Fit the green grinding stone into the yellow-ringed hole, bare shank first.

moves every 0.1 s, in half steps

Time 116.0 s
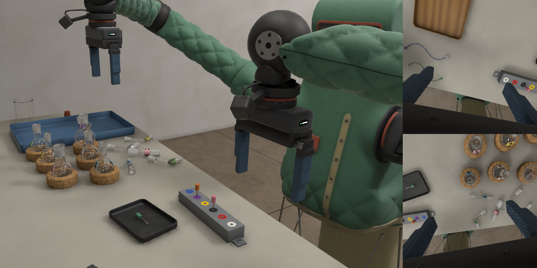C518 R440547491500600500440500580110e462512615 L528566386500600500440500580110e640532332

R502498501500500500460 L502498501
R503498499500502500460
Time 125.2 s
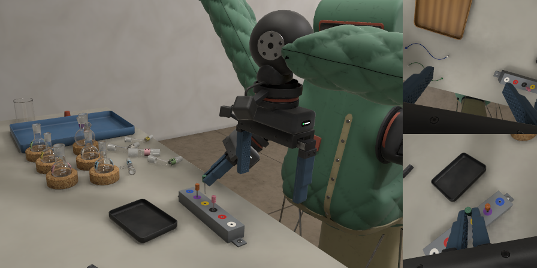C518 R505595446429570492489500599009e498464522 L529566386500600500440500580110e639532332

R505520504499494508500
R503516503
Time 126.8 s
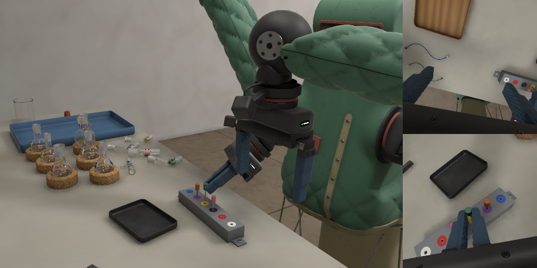C518 R505600446427567490486499599009e499465517 L528566386500600500440500580110e639532332

R501502503502500501500
R501502503
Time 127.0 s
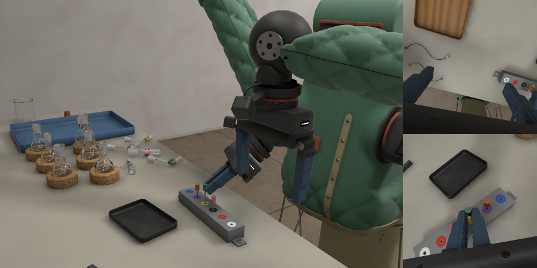C518 R505600446427567491486498599009e499465516 L528566386500600500440500580110e639532332

R501502503
R501502503
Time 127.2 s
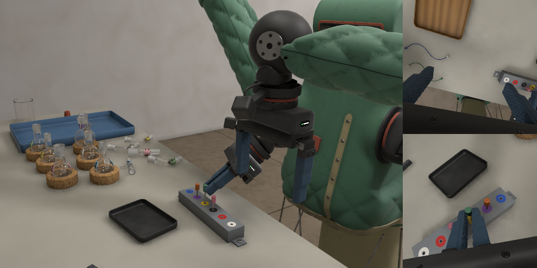C518 R505601446427567491486498599009e499466515 L528566386500600500440500580110e639532332

R501502503
R499504502
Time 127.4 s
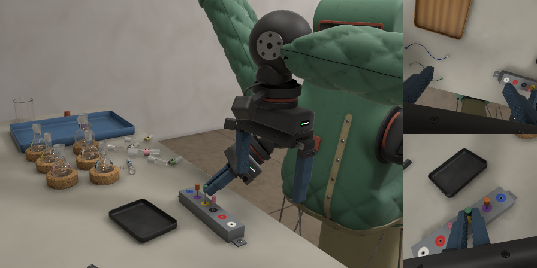C518 R505601446427567491486498599009e499466515 L528566386500600500440500580110e639532332

R498504504
R500502504
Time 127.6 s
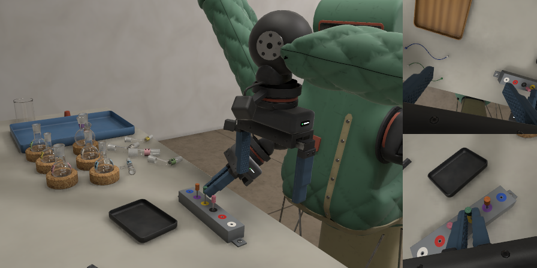C518 R505602446427567491486498599009e498466514 L528566386500600500440500580110e639532332

hold
hold
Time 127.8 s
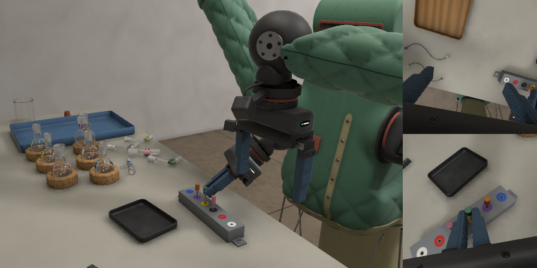C518 R505602446427567491486498599009e498466514 L528566386500600500440500580110e639532332

R501502503
R500504504
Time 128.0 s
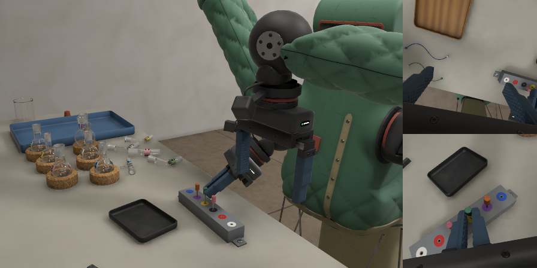C518 R505603446427567491486498599009e498467514 L528566386500600500440500580110e639532332

R500504504
R501504503
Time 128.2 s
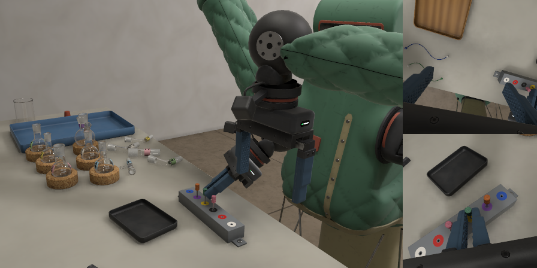C518 R505603446427567491486498599009e498467513 L528566386500600500440500580110e639532332

R501504503
R500502504
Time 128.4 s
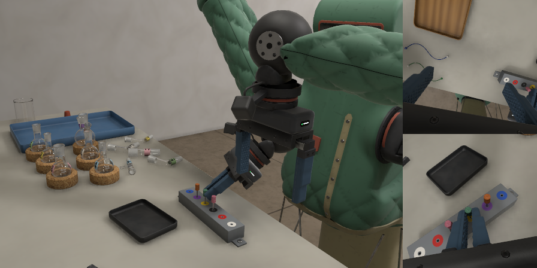C518 R505604446426567491486498599009e498467512 L528566386500600500440500580110e639532332

hold
hold
R500500504500500500512
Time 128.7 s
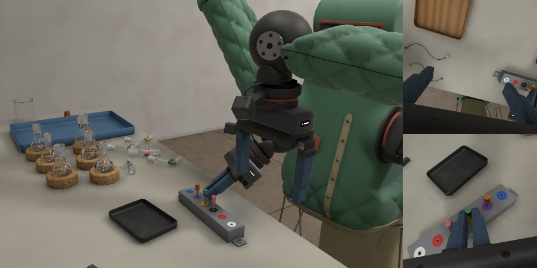C518 R505604446426567490486499599009e498467512 L528566386500600500440500580110e639532332

R500498504
hold
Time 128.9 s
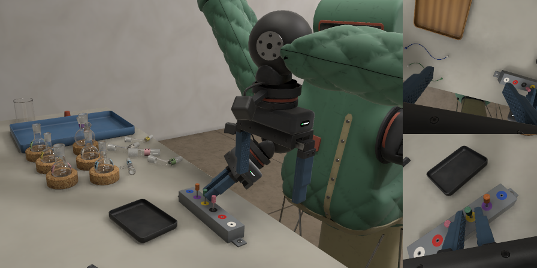C518 R505604446426567490486499599021e498467512 L528566386500600500440500580110e639532332

R501496503
R504488502
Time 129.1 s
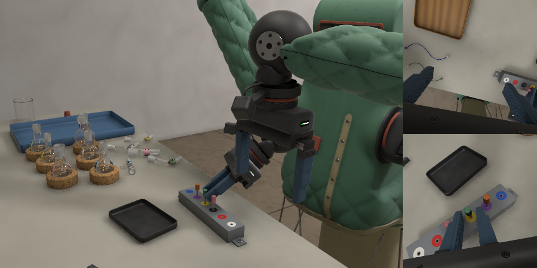C518 R505604446426567490486498599021e498467512 L528566386500600500440500580110e639532332

R507476503e508492506
R511458505e515482521
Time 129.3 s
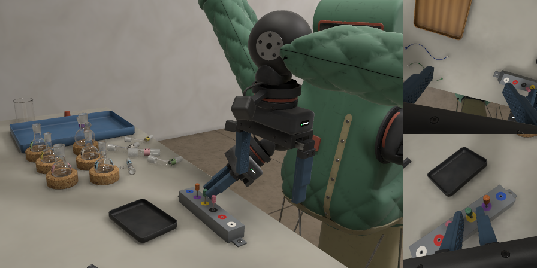C518 R506602446426567491486498599021e500465514 L528566386500600500440500580110e639532332

R516440504e514478538
R516422504e485492557
